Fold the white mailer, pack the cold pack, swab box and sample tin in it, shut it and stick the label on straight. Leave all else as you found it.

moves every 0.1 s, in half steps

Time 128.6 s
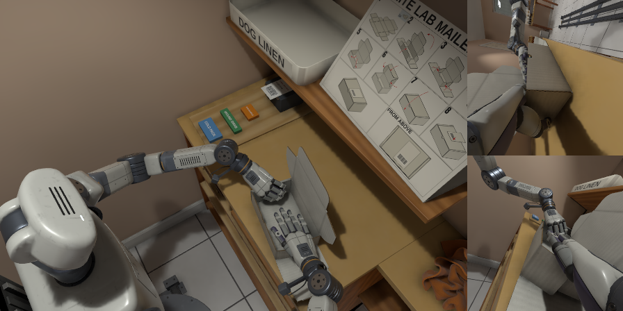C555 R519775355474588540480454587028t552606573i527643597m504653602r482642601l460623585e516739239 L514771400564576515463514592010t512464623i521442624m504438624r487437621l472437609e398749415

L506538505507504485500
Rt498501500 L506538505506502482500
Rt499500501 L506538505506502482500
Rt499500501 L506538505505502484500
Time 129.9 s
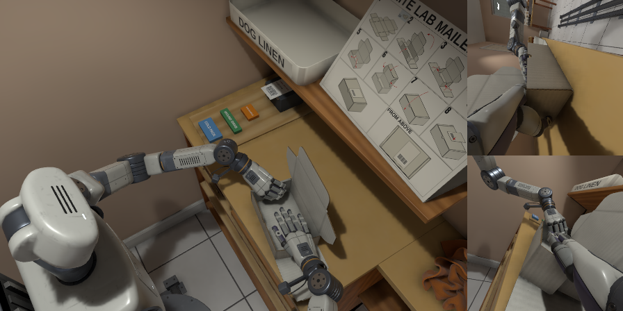C555 R519775355475588540480455587028t549606574i527643597m504653602r482642601l460623585e516739238 L514770400566574515464513592005t515462623i521444623m504441623r488439621l473437610e397749415

L502508501t505467483i499514494m500506498r500504499
Li499515494m500507498l500503499
Lt505467482
L502508501r501504499
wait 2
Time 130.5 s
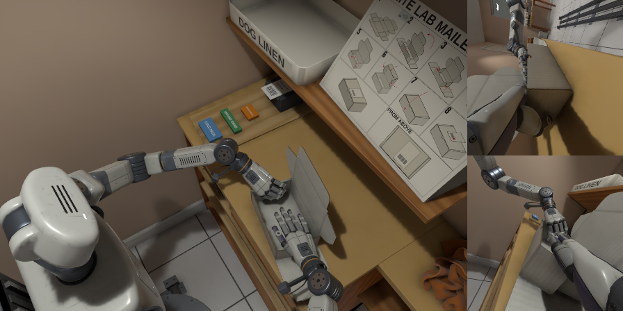C555 R519775355475588540480455587028t549606574i527643597m504653602r482642601l460623585e516739238 L514770400565574515464512593004t515462623i520444624m504442624r488439621l472437609e397749416

L502514501t504473487i500511495m501504498r500503499l501502500
L502518501t504478491i500508497m501503499
L502524501t503482493i500506498m500502499r500502499
L502530501t503485494i500504498m500501499
L503534502t503487495i500503499m500501500r500501500
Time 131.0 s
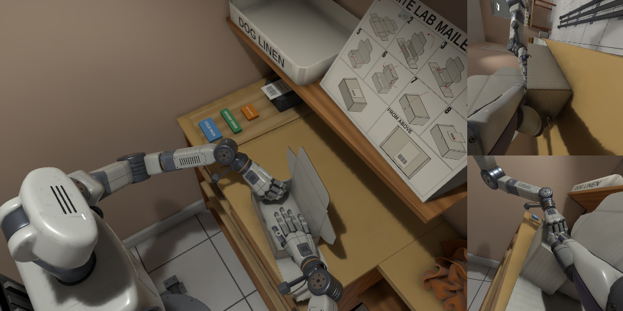C555 R519775355475588540480455587028t549606574i527643597m504653602r482642601l460623585e516739238 L514770400566574515464513592005t515463623i521444624m504441624r488439621l473437609e397749415

L503540502t502488496m500501500l500501500
L503542502498504499500t502489497
L503544502t502490497i500502499
L502544504m501500500
